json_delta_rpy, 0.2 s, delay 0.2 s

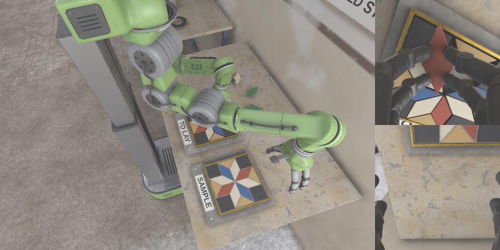R 401 -517 191, 0 0 -100, 0 100 0, 126, tips 18 -74 147, 18 74 147, -18 74 147, -18 -74 147. L 333 -111 71, 0 1 -100, 42 -91 0, 14, tips 18 14 146, 18 -16 147, -18 -15 147, -18 17 147. Base. Camera 49 -678 867, 11 54 -83, 96 -29 -6

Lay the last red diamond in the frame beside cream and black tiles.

{"left": {"position": {"x": -2.0, "y": -3.3, "z": -2.8}, "rotation": {"roll": 0.0, "pitch": 0.1, "yaw": -0.2}, "grip": 0.00}}
